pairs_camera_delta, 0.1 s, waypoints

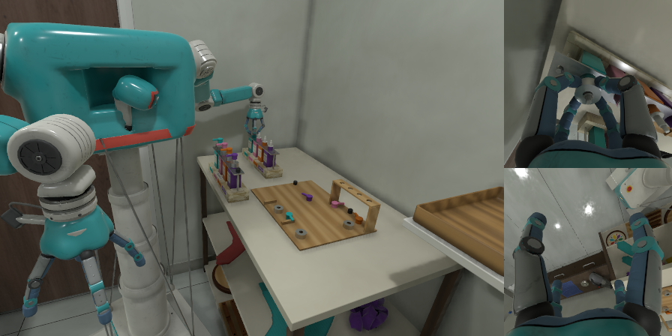R -242 171 408, -4 92 40, 75 -23 61, 126, tips 0 -73 123, 72 0 123, 0 72 123, -72 0 123. L 11 -191 1438, -4 92 40, 100 1 8, 28, tips 0 21 122, 21 0 122, 0 -21 123, -21 0 122. Base. Camera 542, 4 -92 -40

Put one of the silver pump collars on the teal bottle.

R: position x=+1 y=+0 z=+0 rotation rx=-0.1 ry=+0.0 rz=+0.0 thumb thumb_x=+0 thumb_y=+0 thumb_z=+0 index index_x=+0 index_y=+0 index_z=+0 middle middle_x=+0 middle_y=+0 middle_z=+0 ring ring_x=+0 ring_y=+0 ring_z=+0 | L: position x=+0 y=+3 z=+2 rotation rx=-0.1 ry=+0.3 rz=-0.3 grip=-14 thumb thumb_x=+0 thumb_y=-11 thumb_z=-5 index index_x=-17 index_y=+0 index_z=-7 middle middle_x=+0 middle_y=+17 middle_z=-8 ring ring_x=+17 ring_y=+0 ring_z=-8 | base forward=+0 left=+0 turn_left=+0.0
